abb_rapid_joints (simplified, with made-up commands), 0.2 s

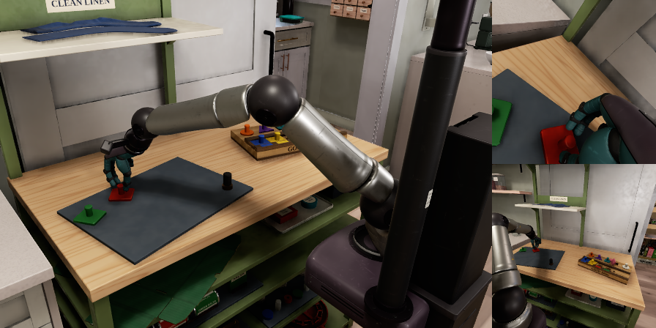R joints -51 48 -33 68 17 32 13, 654 350 49, 3 1 -100, 98 20 3, 29, tips 15 25 125, 24 69 125, 7 69 125, -10 40 66, -22 39 59. Torso joints 601. Base. Camera -322 758 625, 67 -59 -45, -66 -75 2
MoveAbsJ [-51.0,48.2,-32.9,67.9,17.1,32.2,12.8], v10, fine, tool0;
g_MoveTo 28.8;
Set_thumb [14.9,25.1,124.8];
Set_index [23.7,68.5,125.4];
Set_middle [6.6,69.2,125.4];
Set_ring [-10.0,40.4,65.8];
Set_little [-21.8,39.2,59.1];
Set_torso [600.6];
Set_base [0.0,0.0,0.0];

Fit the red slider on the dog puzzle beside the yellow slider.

MoveAbsJ [-50.8,48.8,-32.5,68.7,17.3,30.8,12.7], v50, fine, tool0;
g_MoveTo 15.7;
Set_thumb [14.9,33.1,124.8];
Set_index [23.7,63.5,125.4];
Set_middle [6.6,60.7,125.4];
Set_ring [-10.0,40.8,65.6];
Set_little [-21.6,39.2,59.1];
